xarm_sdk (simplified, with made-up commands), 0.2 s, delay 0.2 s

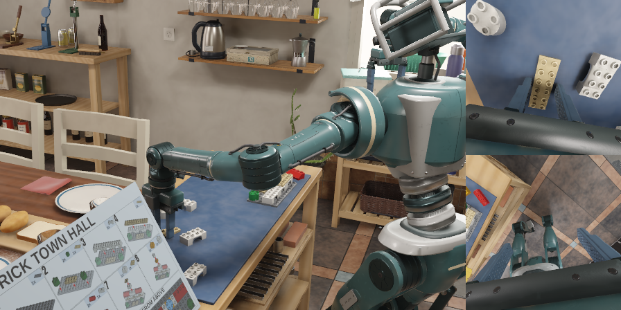R 323 -141 317, 0 0 -100, 0 -100 0, 110. L 229 649 24, 0 0 -100, -93 -37 0, 40. Base. Camera -1013 1104 722, 83 -44 -35, -46 -89 2
right.set_servo_cartesian([322.8, -141.4, 317.2, -180.0, 0.0, 0.0])
right.set_gripper_position(850)
left.set_servo_cartesian([229.2, 648.6, 24.0, 179.9, 0.2, -68.3])
left.set_gripper_position(310)
base.move(0.0, 0.0, 0.0)

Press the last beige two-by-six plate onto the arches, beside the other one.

left.set_servo_cartesian([229.8, 648.3, 23.7, 179.9, 0.2, -68.3])
left.set_gripper_position(0)
base.move(0.1, 0.0, 0.0)
